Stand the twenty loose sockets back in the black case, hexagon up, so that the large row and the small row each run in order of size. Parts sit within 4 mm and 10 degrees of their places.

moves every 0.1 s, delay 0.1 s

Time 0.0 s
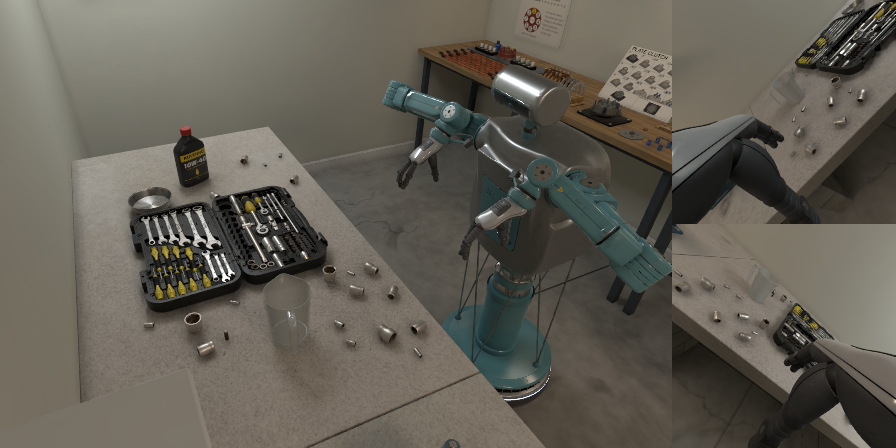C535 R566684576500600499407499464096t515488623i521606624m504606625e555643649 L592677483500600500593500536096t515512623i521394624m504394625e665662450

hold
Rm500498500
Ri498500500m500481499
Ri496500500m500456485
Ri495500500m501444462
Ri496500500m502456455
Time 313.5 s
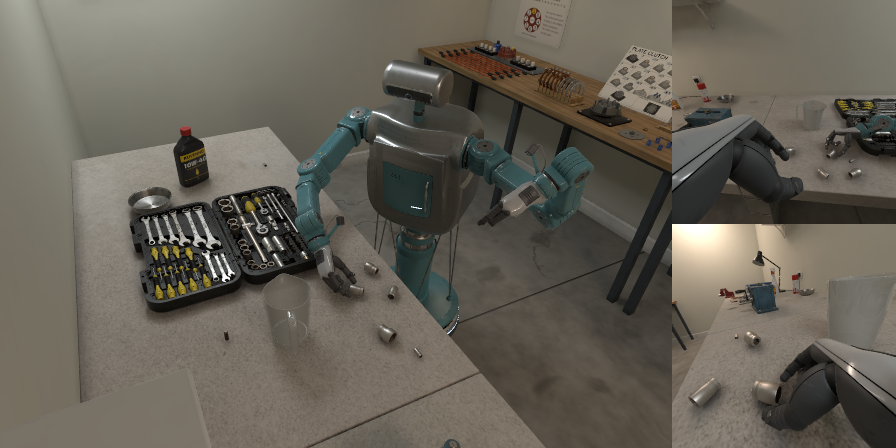C535 R512731506570568480472500404027t515518624i515575625m507544574e483698611 L594663496453579539564500577017t515476624i515430626m507457574e655681535

R503502499
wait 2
Rt500503500i500497500
Rt500505500i500495500
Ri500495500
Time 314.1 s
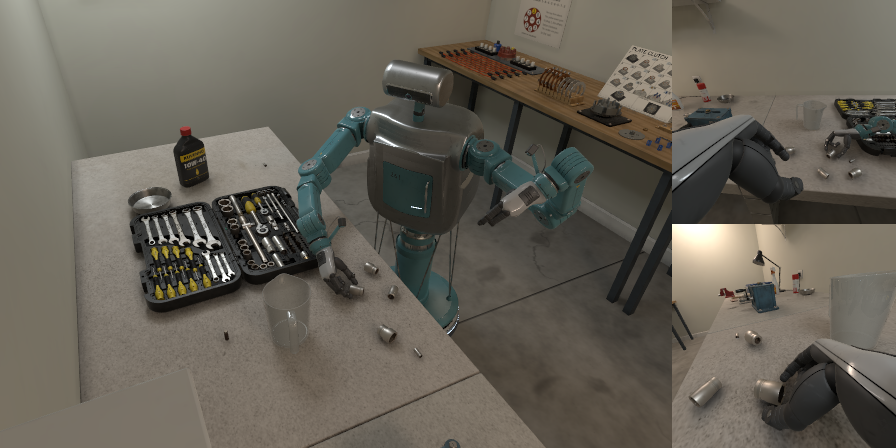C535 R513732505570568479472500404025t515519624i515574625m507544574e483698611 L594663496453579539564500577017t515476624i515430626m507457574e655681535

Rt500505500i500495500
Rt500504500i500495500
Rt500504500i500495500
Rt500504500i500495500
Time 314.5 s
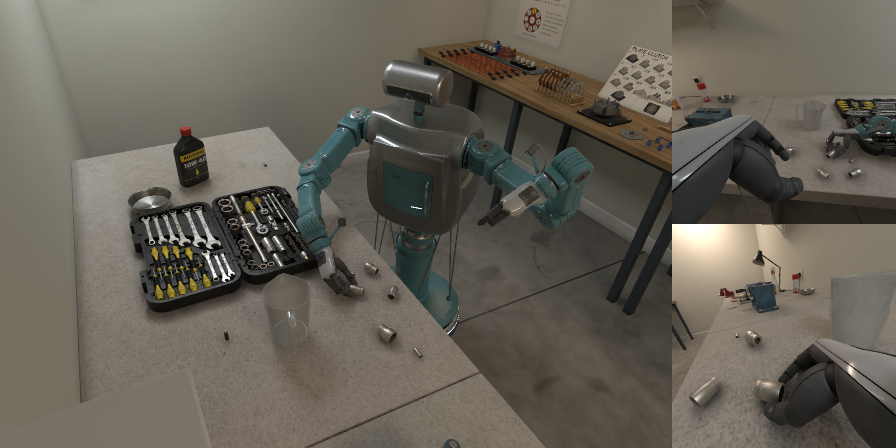C535 R513732505570568479472500404016t516524625i515568625m507544574e483698611 L594663496453579539564500577017t515476624i515430626m507457574e655681535

Rt499505500i500495500
Rt500503499i501496499
Rt500509497i501491497m500500497
Rt501514496i502485495
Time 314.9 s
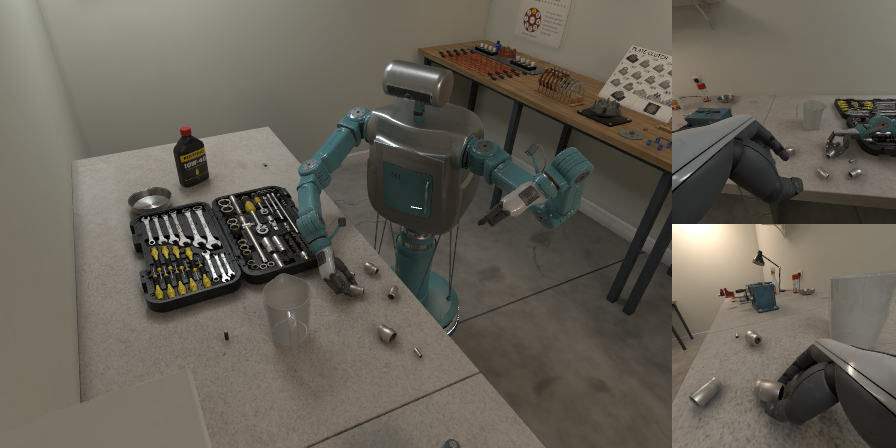C535 R513732505570568479472500404014t515526625i515566626m507544574e483698611 L594663496453579539564500577017t515476624i515430626m507457574e655681535

Rt501516496m500500497
Ri502486496m500500497
Rm500500497
Rm500500497
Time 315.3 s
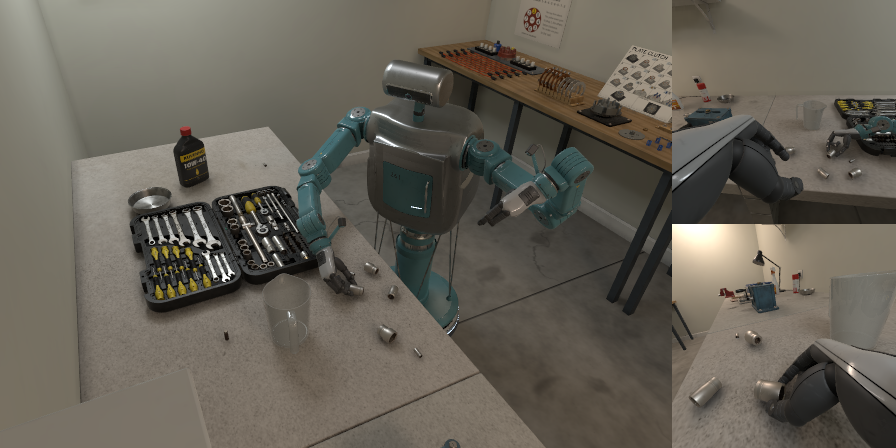C535 R513732505570568479472500404012t515527624i515565625m507544570e483698611 L594663496453579539564500577017t515476624i515430626m507457574e655681535

Rt502515496m500500497
hold
Rm500500497
R500498500
R500493500m500500497
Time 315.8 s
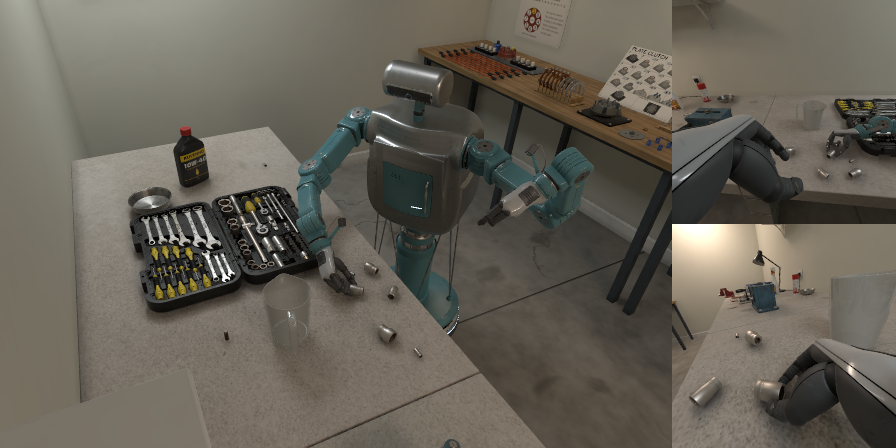C535 R513732505570568479472500404012t515527624i515565625m507544566e483698611 L594663496453579539564500577017t515476624i515430626m507457574e655681535

R500487500
R500482500
R499474501m500501498e493483500
R498465501501500501500e492478500
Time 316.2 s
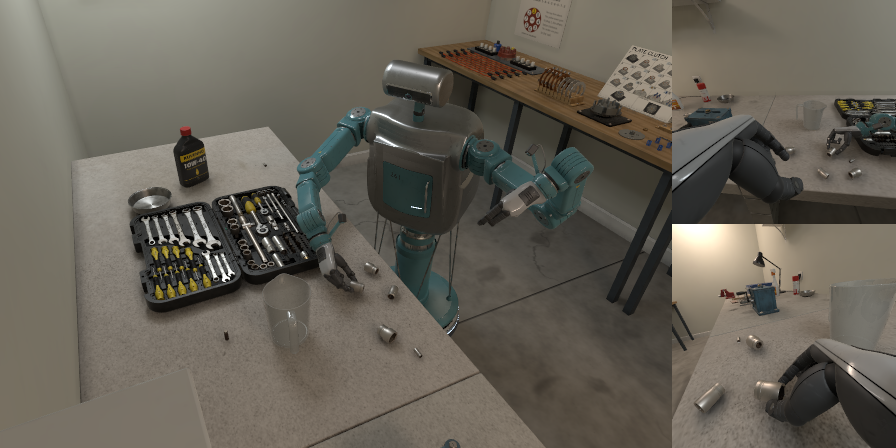C535 R513726506570568480472500404012t515527624i515565625m507544564e481694611 L594663496453579539564500577017t515476624i515430626m507457574e655681535

R493458504501499504500e490473501
R485458510502498508500
R475464515504498512500
R470477519505498515500
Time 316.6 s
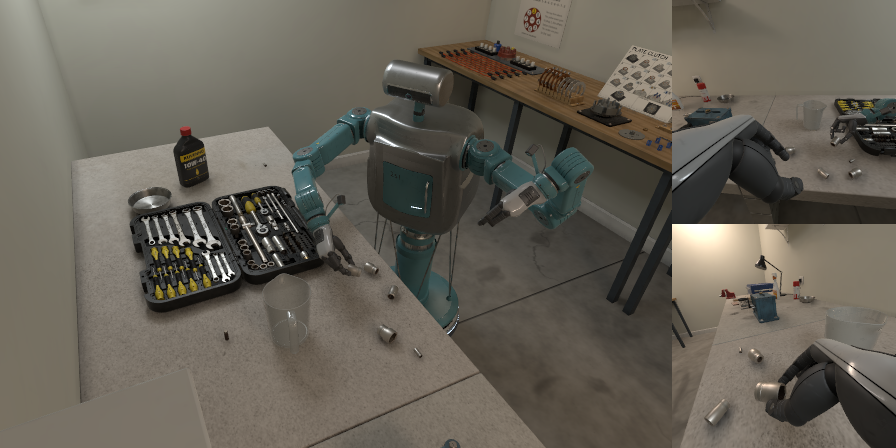C535 R508709508565574482474500404013t515527624i515565625m507545562e476682613 L594663496453579539564500577017t515476624i515430626m507457574e655681535

R467488521505497518500
R465492521505497518500
R466493521505497518500
R467494522505497518500e488481513
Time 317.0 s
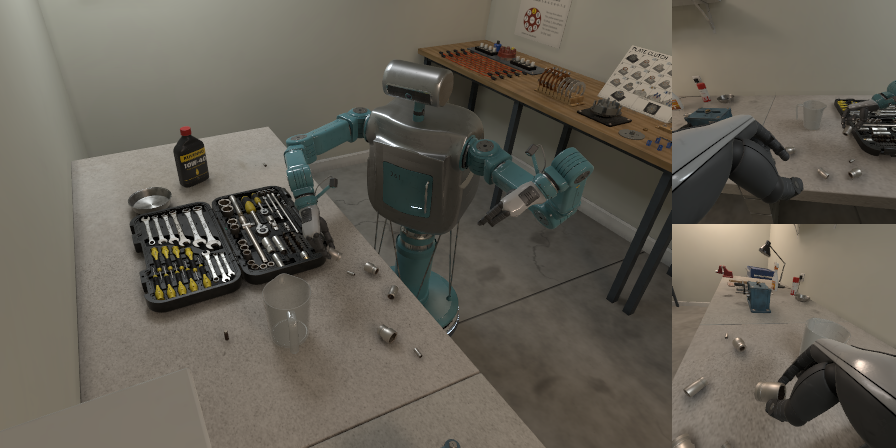C535 R493705517545589489477500403013t515527624i515565625m507545562e470675617 L594663496453579539564500577017t515476624i515430626m507457574e655681535

R467494522504497519500
R466494521504498519500
R466495521504498518500
R466496521504497518500
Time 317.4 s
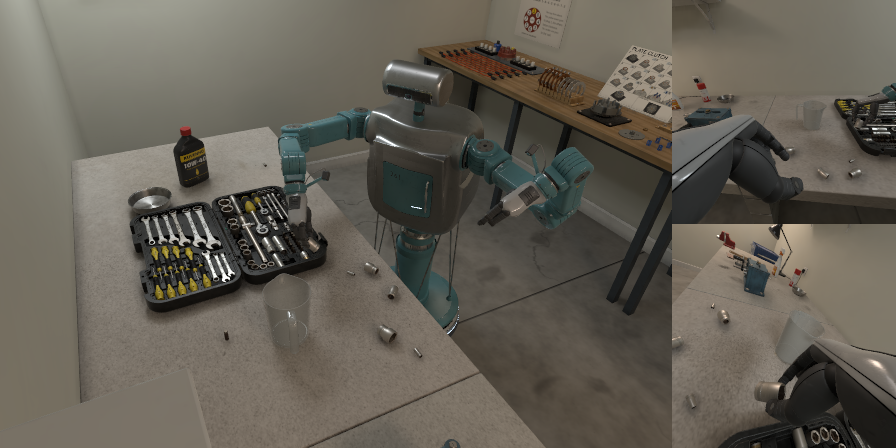C535 R478703526519598496480500402013t515527624i515565625m507545562e465668624 L594663496453579539564500577017t515476624i515430626m507457574e655681535

R467497522504497518500
R467499522504498519500
R467501522504498519500e490490517
R467502521504497519500
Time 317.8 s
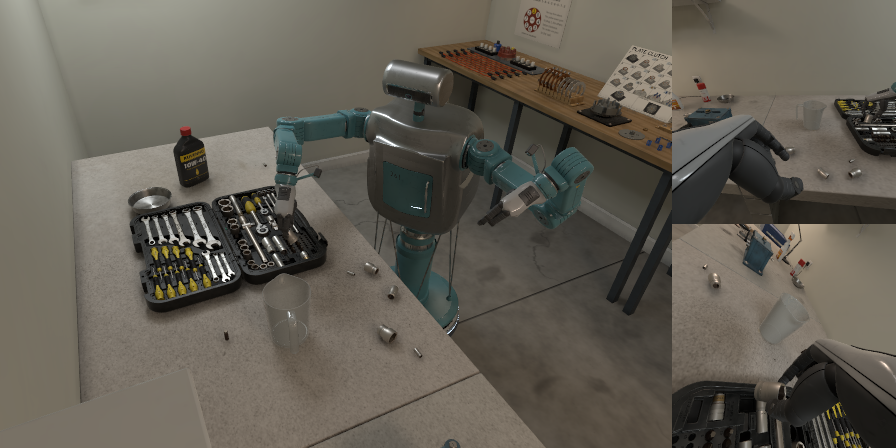C535 R463702535492600501484500401013t515527624i515565625m507545562e461665631 L594663496453579539564500577017t515476624i515430626m507457574e655681535

R467502521503497518500
R466503522503498518500
R466503522503498519500
R467503522503498519500
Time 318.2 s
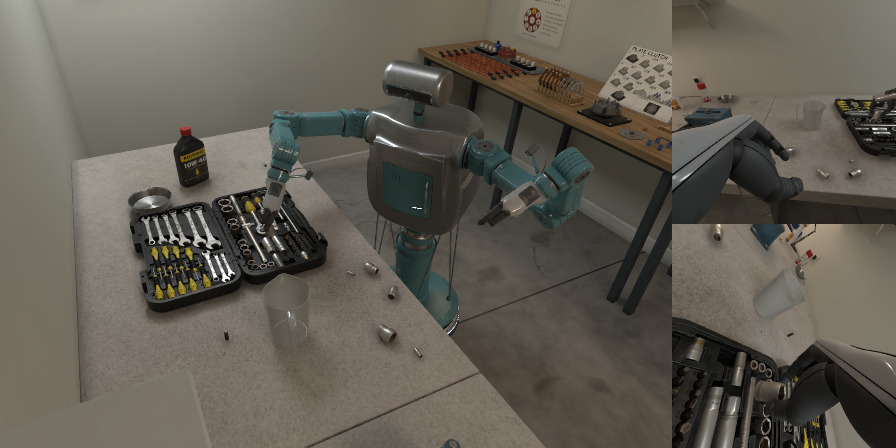C535 R447703544466594505488500401013t516527624i515565625m507545562e456664639 L594663496453579539564500577017t515476624i515430626m507457574e655681535

R467505522503498519500e491500522
R466507522503498518500e492499522
R470511520502498516500
R477516515501498513500
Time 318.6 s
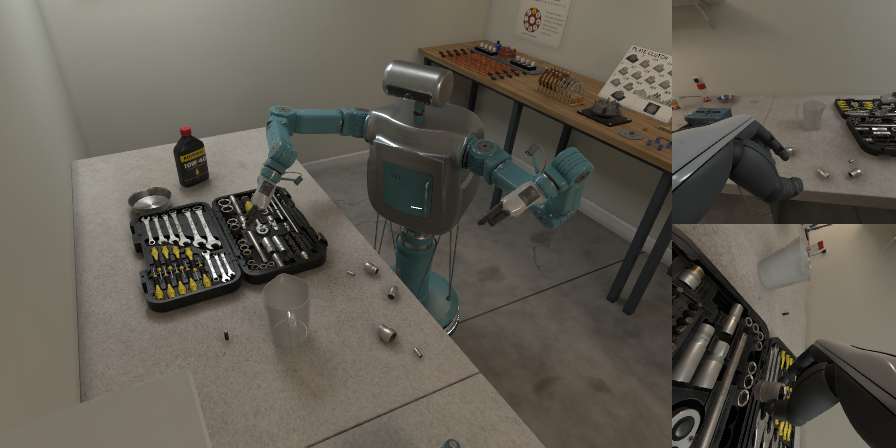C535 R432705553442581506491501400013t516527624i515565625m507545562e453665647 L594663496453579539564500577017t515476624i515430626m507457574e655681535

R484520510501499509500
R491519506501499505500
R496516503501500503500
R498513502
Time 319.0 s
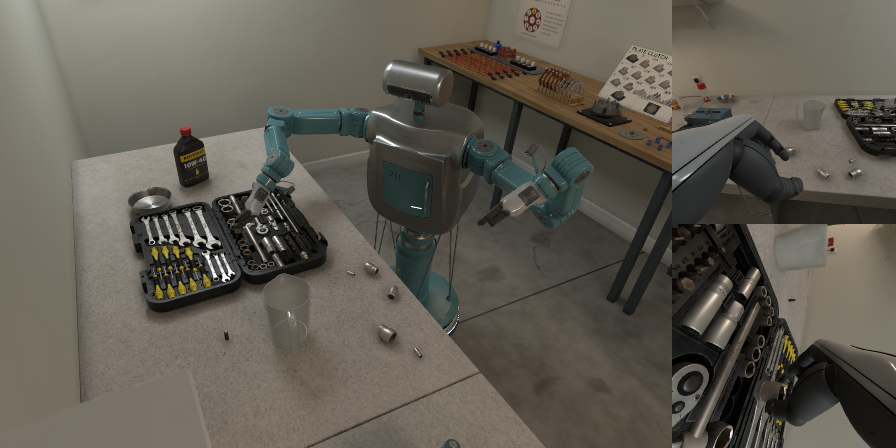C535 R426712557433574506493501400013t516527624i515565625m507545562e451669650 L594663496453579539564500577017t515476624i515430626m507457574e655681535

R498509500
R499504500
hold
hold
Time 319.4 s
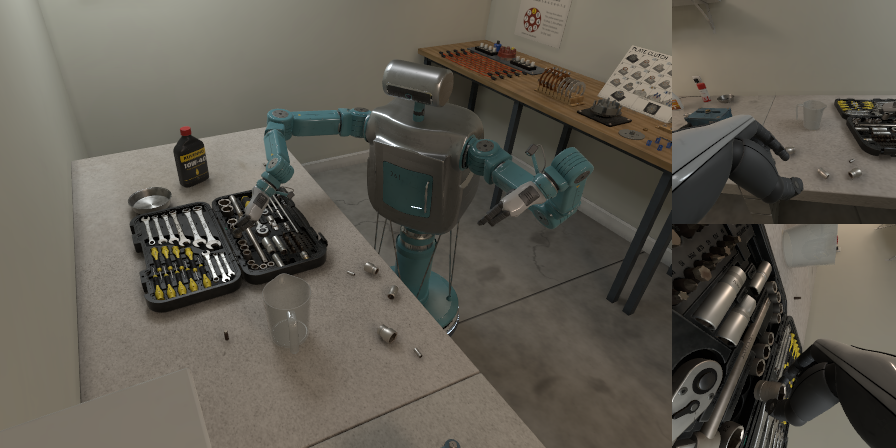C535 R426716558432573506492501400013t516527624i515565625m507545562e451670650 L594663496453579539564500577017t515476624i515430626m507457574e655681535

R501500500499500500500
R501503500
R500505501
R500506501
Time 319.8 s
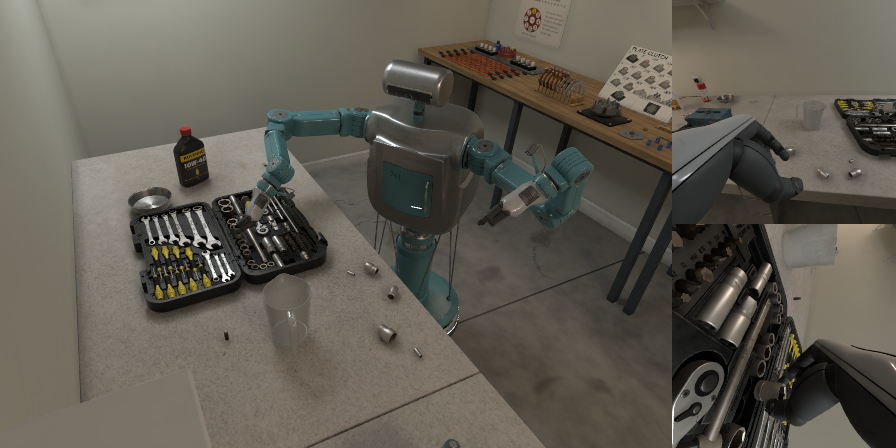C535 R426717558432573506492500400013t516527624i515565625m507545562e451671650 L594663496453579539564500577017t515476624i515430626m507457574e655681535

R501506501499500500500
R501505500
R500505500
R500506500
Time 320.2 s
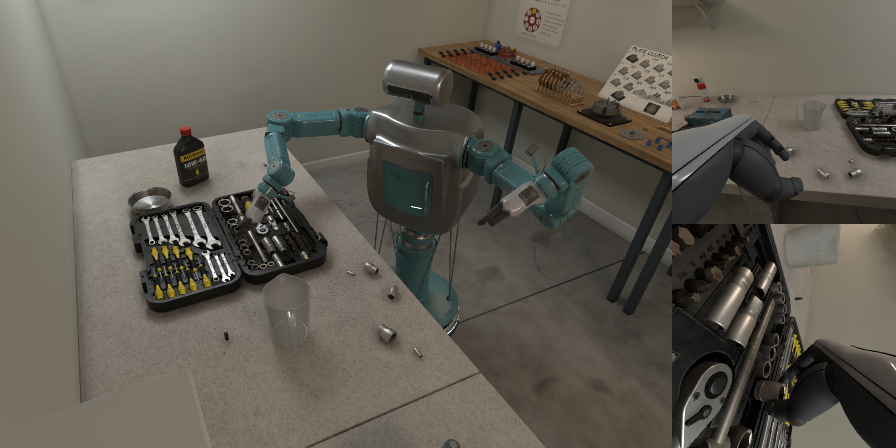C535 R426719558432573505492499400013t516527624i515565625m507545562e451672650 L594663496453579539564500577017t515476624i515430626m507457574e655681535

R500506500
R500504500
R501504500
R501503500
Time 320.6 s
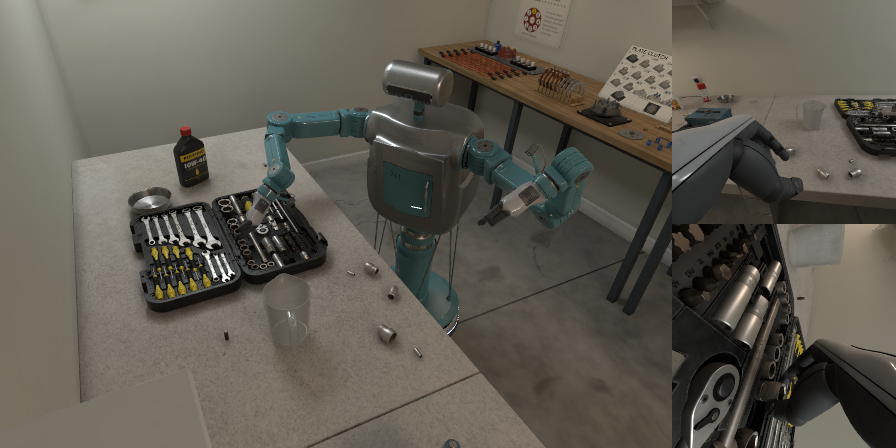C535 R426721558432573505492499400013t516527624i515565625m507545562e451673650 L594663496453579539564500577017t515476624i515430626m507457574e655681535

R500503500
R500502500
R500502500
R500502500
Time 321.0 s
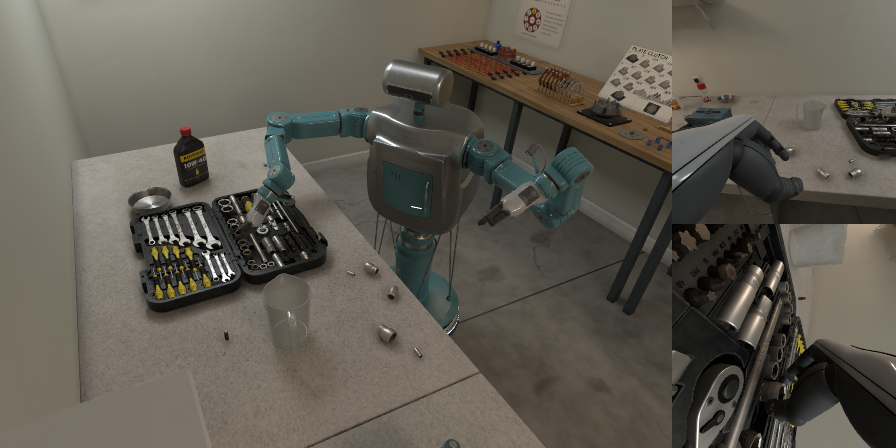C535 R426722558432573505492499400013t516527624i515565625m507545562e451673650 L594663496453579539564500577017t515476624i515430626m507457574e655681535

R500503500
R500504500
hold
R499504500
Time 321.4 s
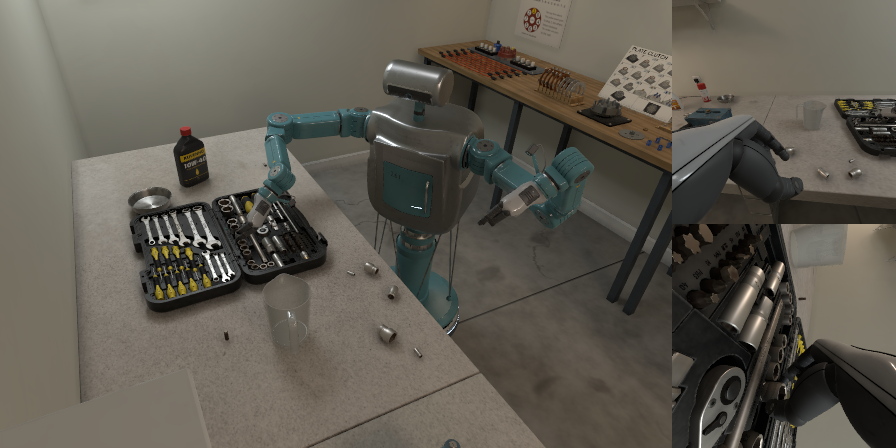C535 R426722558432573505492499400013t516527624i515565625m507545562e451674650 L595663496453579539564500577017t515476624i515430626m507457574e655681535

R499500500
hold
hold
hold
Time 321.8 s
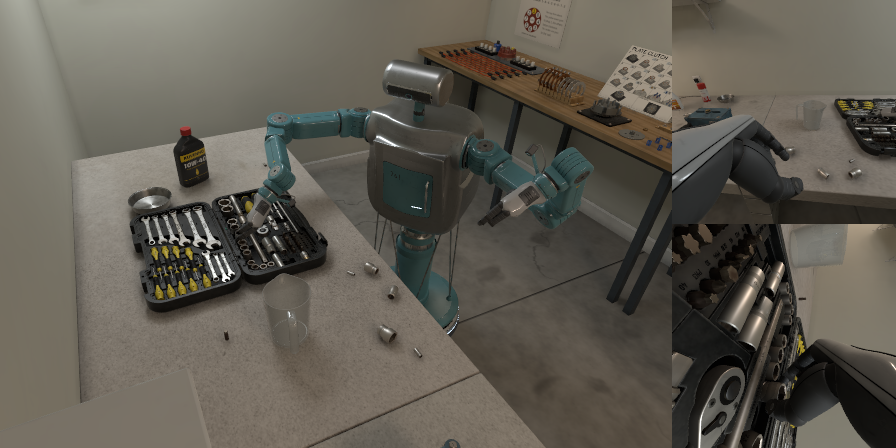C535 R426722558432573505492499400013t516527624i515565625m507545562e451674650 L594663496453579539564500577017t515476624i515430626m507457574e655681535

Rt500515496
hold
R499500499
R499498499
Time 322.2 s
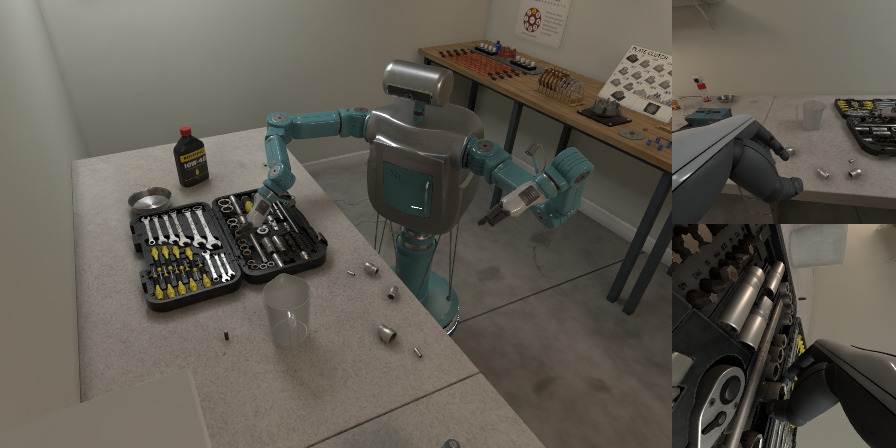C535 R426722558432573505492499400013t515527624i515565625m507545562e451674650 L595663496453579539564500577017t515476624i515430626m507457574e655681535

R499496500
R500494500
R500494500
R500494500
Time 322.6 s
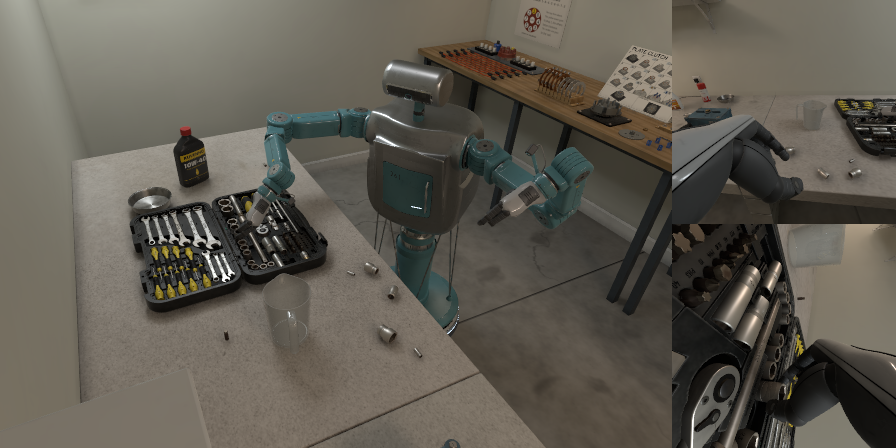C535 R426720558432573505492499400013t515527624i515565625m507545562e451673650 L594663496453579539564500577017t515476624i515430626m507457574e655681535

R500495500
R500495500
R500496500
R500497500
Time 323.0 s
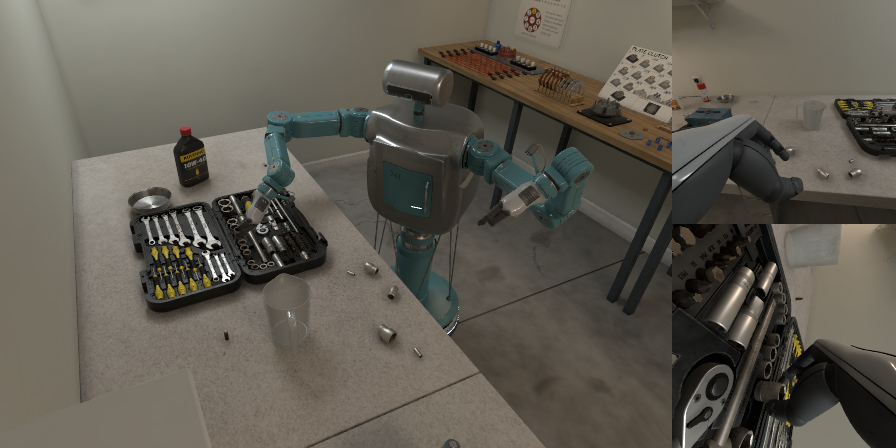C535 R426719558432573505492499400013t515527624i515565625m507545562e451672650 L594663496453579539564500577017t515476624i515430626m507457574e655681535

hold
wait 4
R500500501
hold
hold
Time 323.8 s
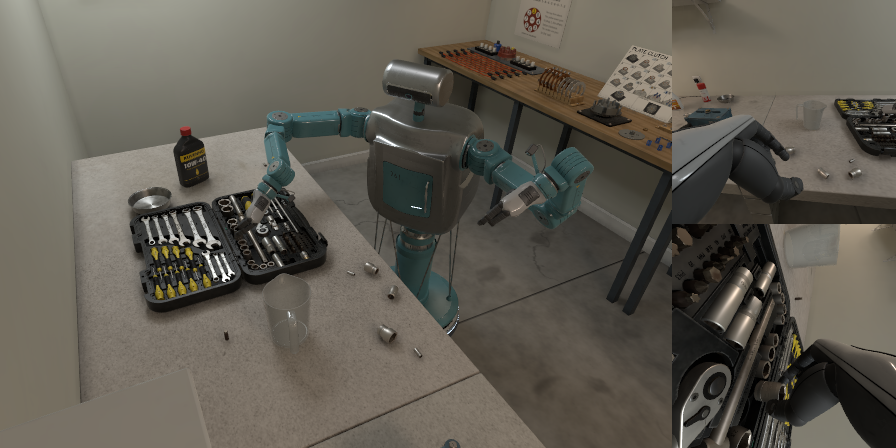C535 R426718558432573505492499400013t515527624i515565625m507545562e451672651 L594663496453579539564500577017t515476624i515430626m507457574e655681535

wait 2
R500501500499500499500
R500503500498500498500
R500505500
R501505499
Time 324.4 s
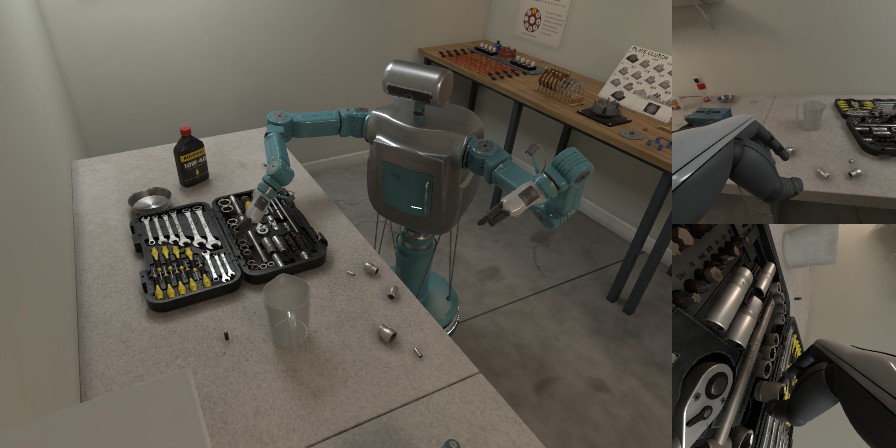C535 R426719558433574504492498400013t515527624i515565625m507545562e450673651 L594663496453579539564500577017t515476624i515430626m507457574e655681535

R501505499
R500505500
R500504500t502515496
R500503500
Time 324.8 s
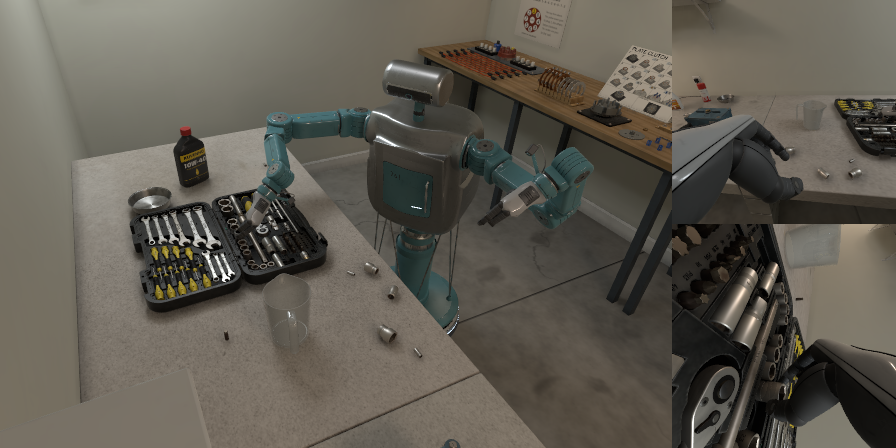C535 R426721558433575504492498400013t515527624i515565625m507545562e451674651 L594663496453579539564500577017t515476624i515430626m507457574e655681535

R500502500
R500502500
R500503500
R500505500
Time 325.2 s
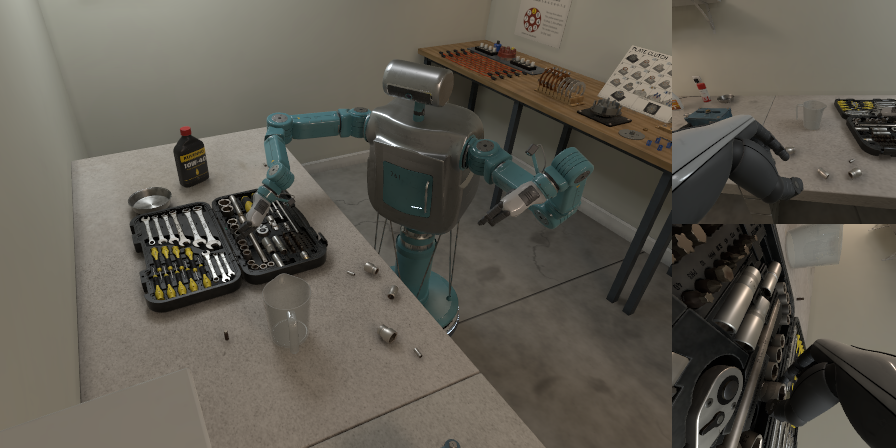C535 R426722558433574504492498400013t515527624i515565625m507545562e451674651 L595663496453579539564500577017t515476624i515430626m507457574e655681535

hold
R499500500
hold
hold
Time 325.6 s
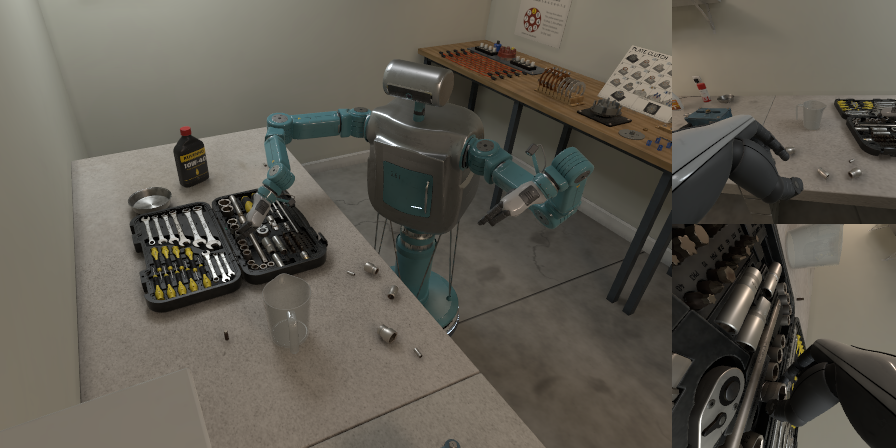C535 R426722558433574503492498400013t515527624i515565625m507545562e451674651 L594663496453579539564500577017t515476624i515430626m507457574e655681535

hold
hold
hold
hold
hold
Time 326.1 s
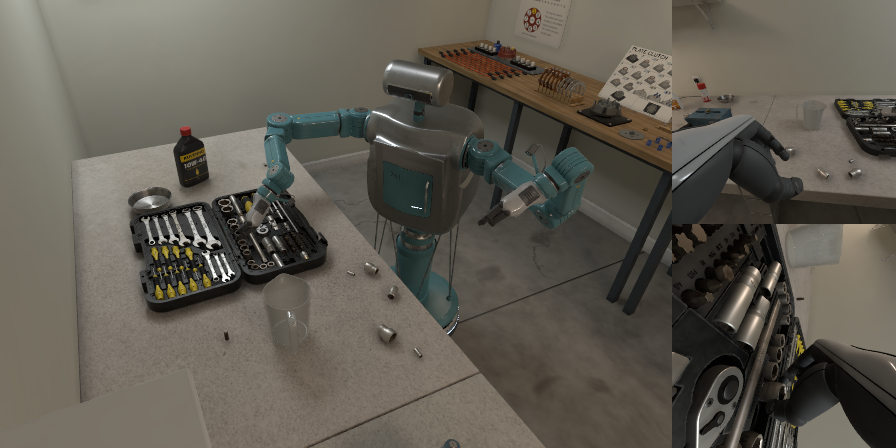C535 R426722558433574504492498400013t515527624i515565625m507545562e451674651 L594663496453579539564500577017t515476624i515430626m507457574e655681535

R500500500
R500499499
R499499499
R499498500
R499498501
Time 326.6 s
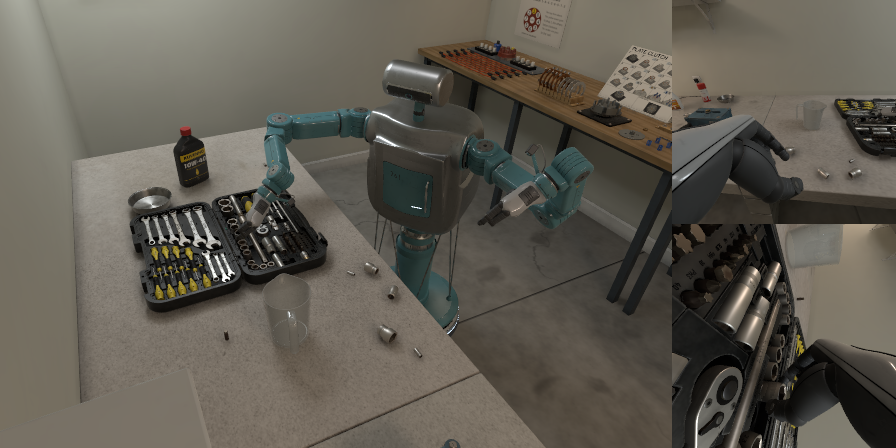C535 R426722558433574504492498400013t515527624i515565625m507545562e451674651 L594663496453579539564500577017t515476624i515430626m507457574e655681535

hold
R500500501
hold
R501501500
R501501500
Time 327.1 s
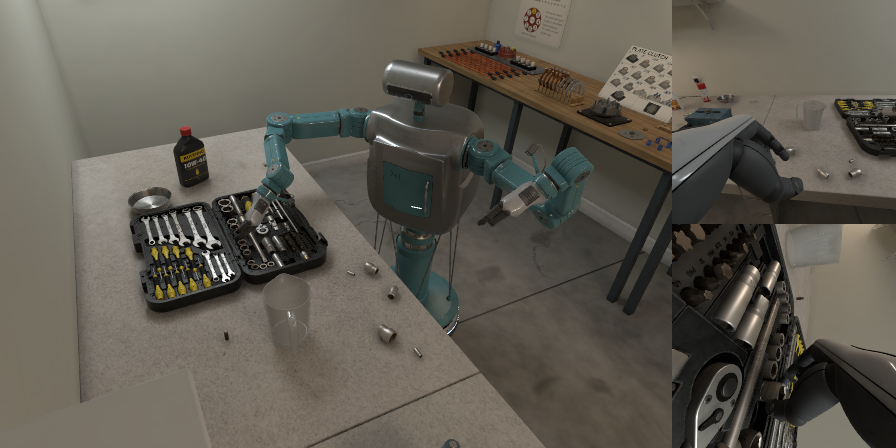C535 R426722558433575504492498400013t516527624i515565625m507545562e450674651 L594663496453579539564500577017t515476624i515430626m507457574e655681535

R501502500
R500502500
hold
R499502500
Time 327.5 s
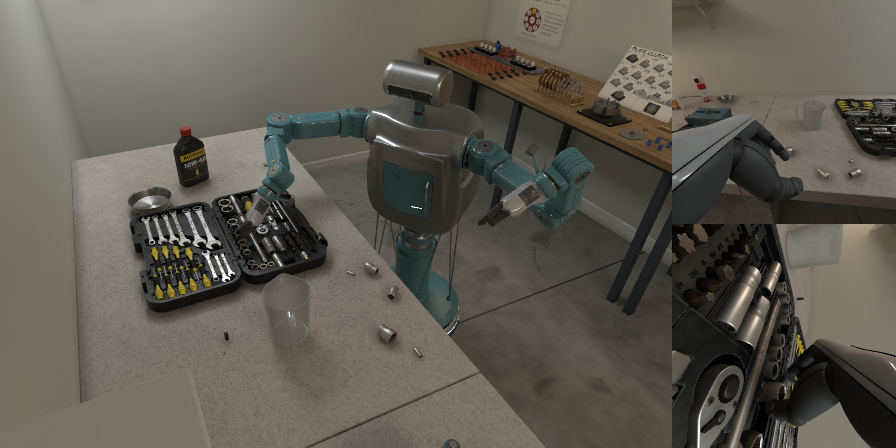C535 R426722558433574504492498400013t515527624i515565625m507545562e450674651 L595663496453579539564500577017t515476624i515430626m507457574e655681535

R499501500
R500500501
hold
R500500500
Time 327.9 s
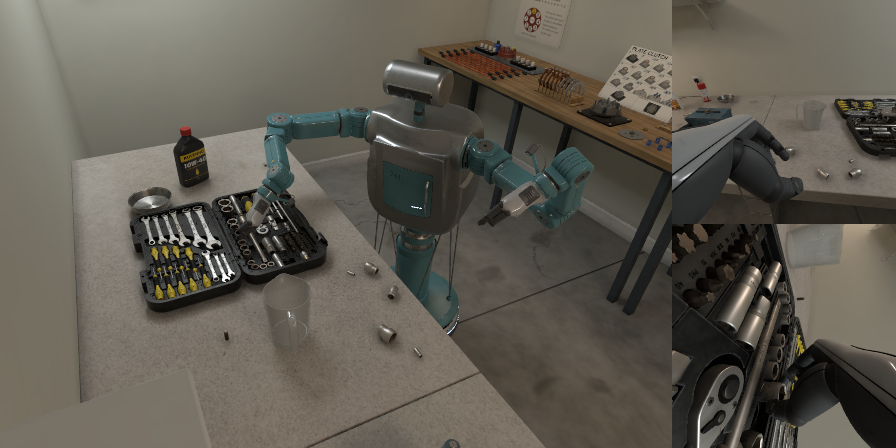C535 R426722558433574504492498400013t515527624i515565625m507545562e450674651 L594663496453579539564500577017t515476624i515430626m507457574e655681535

hold
R500501500
R500502500
hold
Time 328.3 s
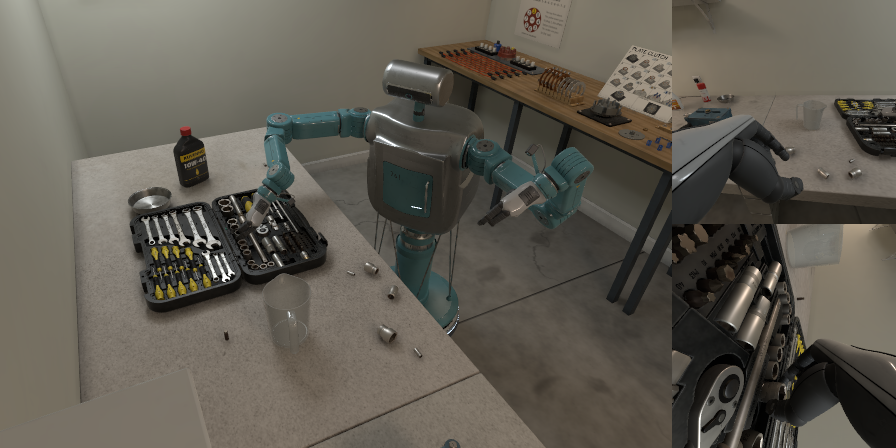C535 R426722558433574504492498400013t515527624i515565625m507545562e450675651 L594663496453579539564500577017t515476624i515430626m507457574e655681535

R501500499
R500499499
R499499499
R499500500
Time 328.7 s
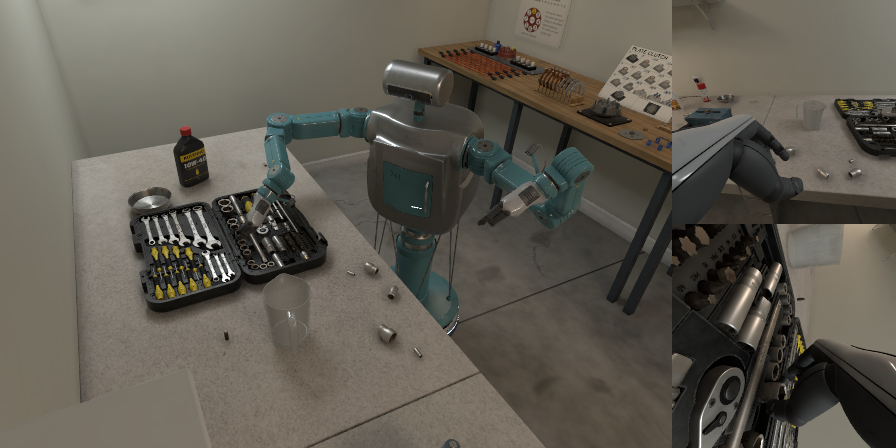C535 R426722558433574504492498400013t515527624i515565625m507545562e451674651 L594663496453579539564500577017t515476624i515430626m507457574e655681535

R500501500
R500502500
hold
hold
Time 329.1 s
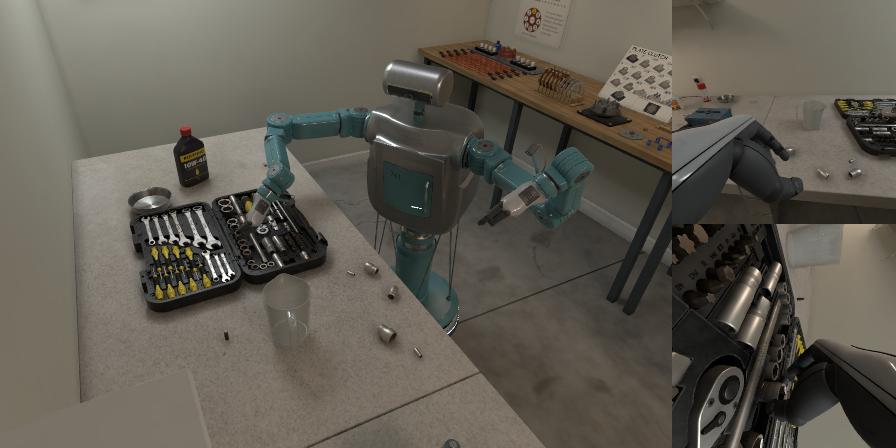C535 R426722558433574504492498400013t515527624i515565625m507545562e450675651 L595663496453579539564500577017t515476624i515430626m507457574e655681535

R499502500
hold
hold
R500501500
hold
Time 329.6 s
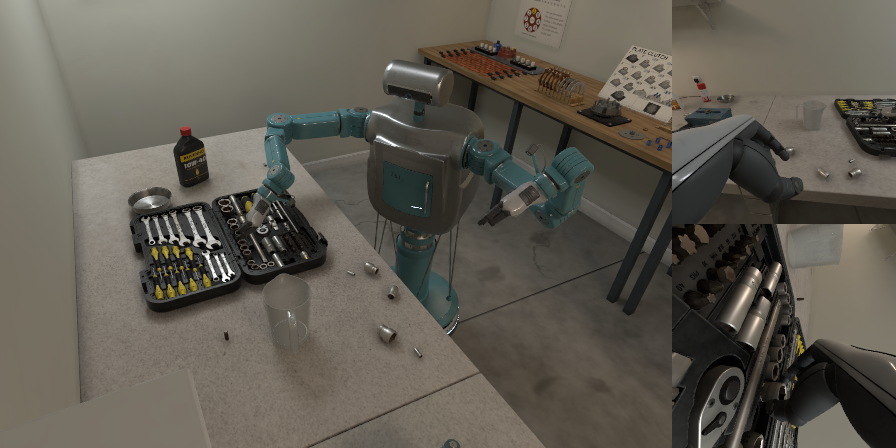C535 R426722558433574504492498400013t515527624i515565625m507545562e450675651 L595663496453579539564500577017t515476624i515430626m507457574e655681535

hold
hold
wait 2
R499500499
R498499498
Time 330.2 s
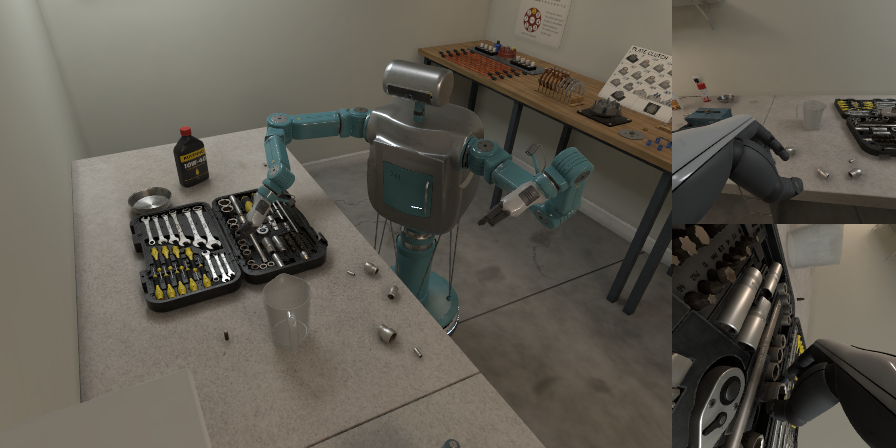C535 R426722558433574504492498400013t515527624i515565625m507545562e451675651 L595663496453579539564500577017t515476624i515430626m507457574e655681535

R499499498
R499499498
R499498499
R499499500
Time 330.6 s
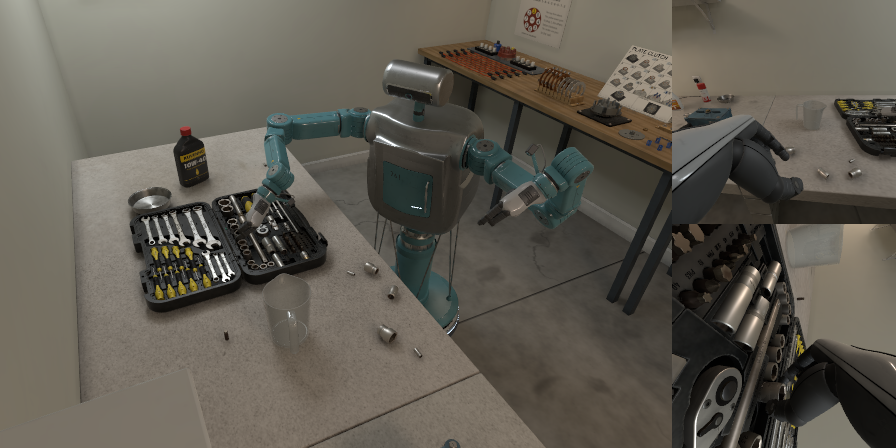C535 R426722557433575504492498400013t515527624i515565625m507545562e451674650 L594663496453579539564500577017t515476624i515430626m507457574e655681535

hold
R500501501
hold
R500502500
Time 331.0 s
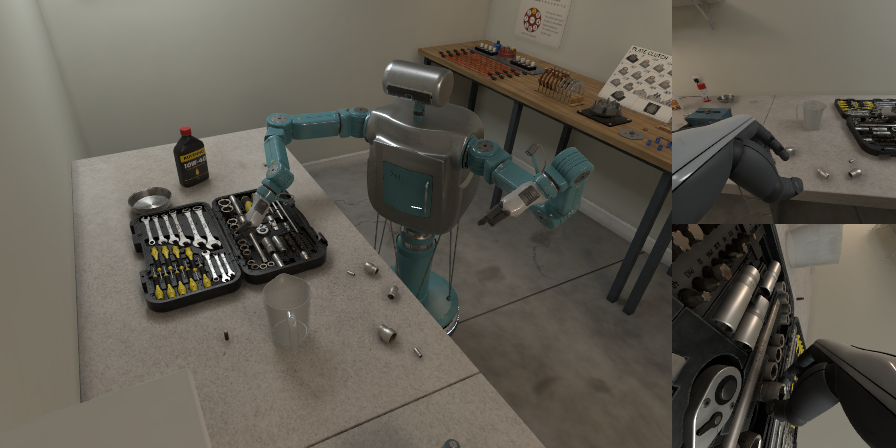C535 R426722557433574504492498400013t515527624i515565625m507545562e451675651 L594663496453579539564500577017t515476624i515430626m507457574e655681535

hold
hold
hold
R499500500
hold
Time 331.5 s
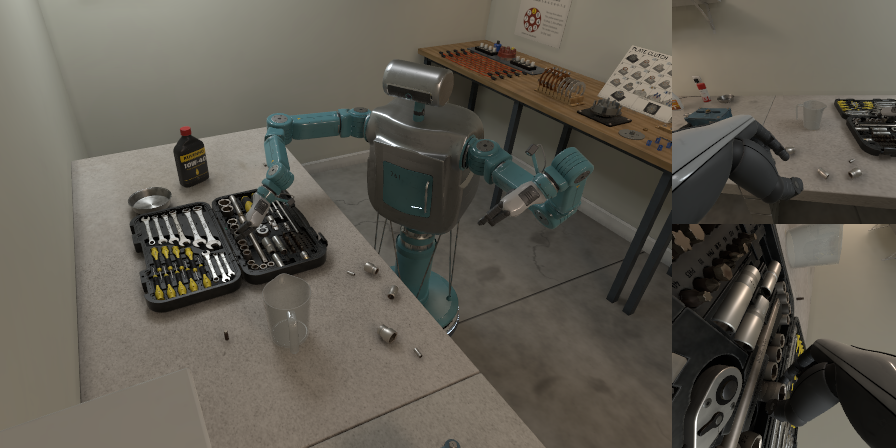C535 R426722557433574504492498400013t515527624i515565625m507545562e451675651 L594663496453579539564500577017t515476624i515430626m507457574e655681535

R498499501
R499498502
hold
R501498501
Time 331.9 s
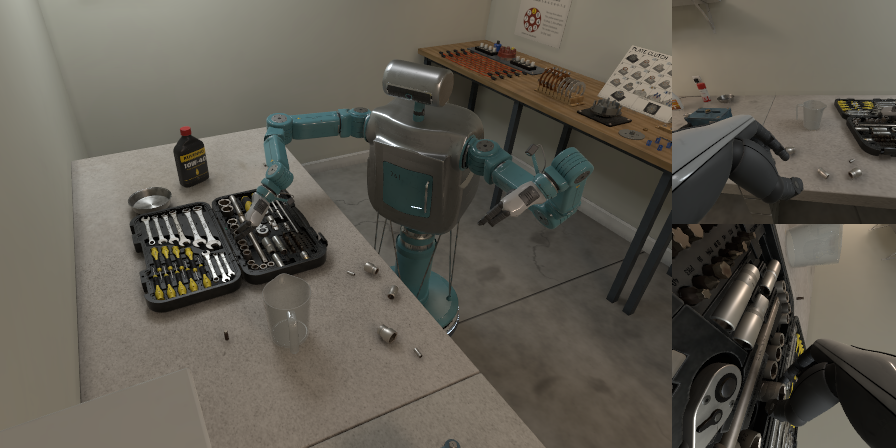C535 R425722558433575504492498400013t515527624i515565625m507545562e450674651 L594663496453579539564500577017t515476624i515430626m507457574e655681535

R502498501
hold
R501500500
hold
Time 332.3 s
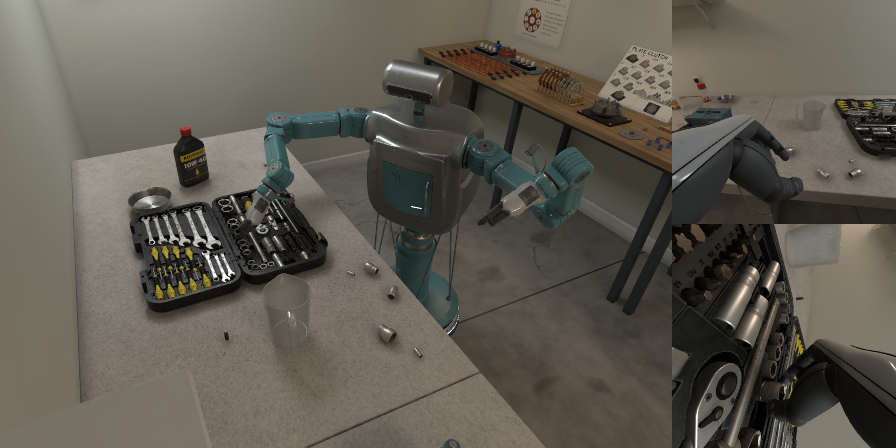C535 R426721558433574504492498400013t515527624i515565625m507545562e450674652 L594663496453579539564500577017t515476624i515430626m507457574e655681535

R501501500
R501502500
hold
R500501500
R500501500
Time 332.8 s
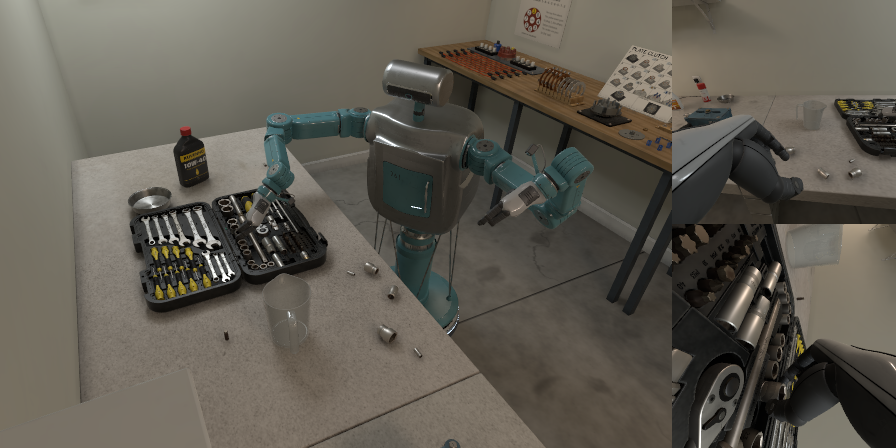C535 R426722558433574504492498400013t515527624i515565625m507545562e450675652 L594663496453579539564500577017t515476624i515430626m507457574e655681535

R500502500
hold
R499502500
R498501500
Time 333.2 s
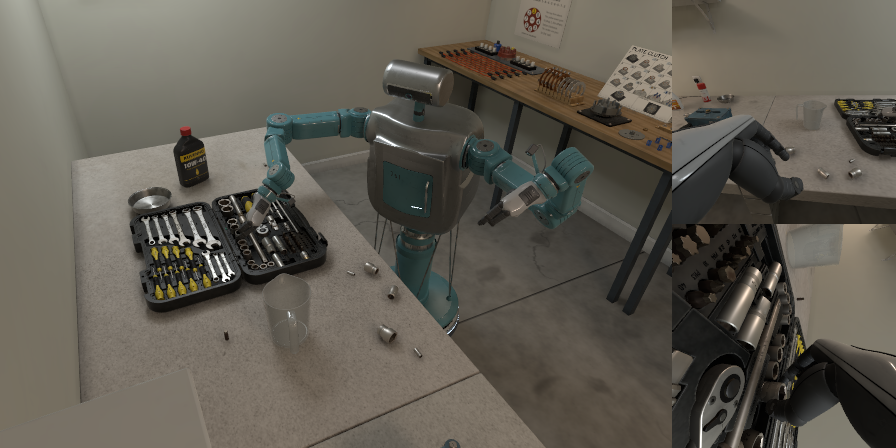C535 R426722558433574504492498400013t515527624i515565625m507545562e450675651 L595663496453579539564500577017t515476624i515430626m507457574e655681535

R499500500
R500500501t503515496
R501500501
hold
